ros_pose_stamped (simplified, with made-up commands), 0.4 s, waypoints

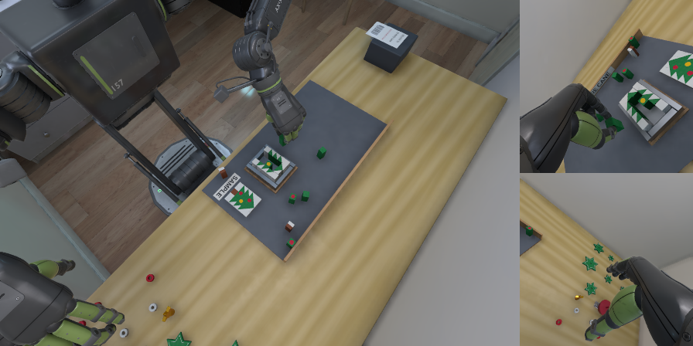R 479 -334 274, 0 0 -100, 100 0 0, 96, tips 15 -12 123, 21 106 124, 4 106 125, -13 107 122, -28 104 102. L 480 140 108, 3 11 -99, -97 23 0, 5, tips 15 -32 124, 16 -59 126, 6 -44 69, -10 -41 61, -22 -40 55. Base. Camera 673 -151 672, -28 28 -92, 77 64 -4
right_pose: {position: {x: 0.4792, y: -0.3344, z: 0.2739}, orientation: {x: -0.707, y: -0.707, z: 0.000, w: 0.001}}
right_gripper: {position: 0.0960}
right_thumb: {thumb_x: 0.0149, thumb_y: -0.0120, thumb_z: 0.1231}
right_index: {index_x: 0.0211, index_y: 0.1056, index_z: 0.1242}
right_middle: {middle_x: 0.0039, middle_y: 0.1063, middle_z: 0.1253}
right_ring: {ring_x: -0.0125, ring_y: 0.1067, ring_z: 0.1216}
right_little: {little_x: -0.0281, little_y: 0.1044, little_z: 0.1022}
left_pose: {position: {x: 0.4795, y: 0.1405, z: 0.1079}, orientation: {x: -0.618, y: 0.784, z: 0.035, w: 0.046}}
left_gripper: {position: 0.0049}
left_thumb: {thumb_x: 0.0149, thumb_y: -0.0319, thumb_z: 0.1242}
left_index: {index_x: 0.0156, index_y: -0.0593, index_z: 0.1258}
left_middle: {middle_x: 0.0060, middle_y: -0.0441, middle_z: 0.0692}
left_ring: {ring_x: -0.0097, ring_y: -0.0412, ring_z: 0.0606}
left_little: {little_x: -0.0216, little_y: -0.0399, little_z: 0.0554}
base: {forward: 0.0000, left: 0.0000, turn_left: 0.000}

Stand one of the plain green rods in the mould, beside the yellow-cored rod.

right_pose: {position: {x: 0.4794, y: -0.3358, z: 0.2733}, orientation: {x: -0.707, y: -0.707, z: 0.000, w: 0.001}}
left_pose: {position: {x: 0.4847, y: 0.0859, z: 0.1113}, orientation: {x: -0.687, y: 0.719, z: 0.072, w: 0.075}}
left_gripper: {position: 0.0000}
left_thumb: {thumb_x: 0.0157, thumb_y: -0.0364, thumb_z: 0.1233}
left_index: {index_x: 0.0165, index_y: -0.0550, index_z: 0.1243}
left_middle: {middle_x: 0.0059, middle_y: -0.0439, middle_z: 0.0696}
left_ring: {ring_x: -0.0097, ring_y: -0.0412, ring_z: 0.0602}
left_little: {little_x: -0.0214, little_y: -0.0400, little_z: 0.0554}
base: {forward: 0.0000, left: -0.0001, turn_left: 0.000}
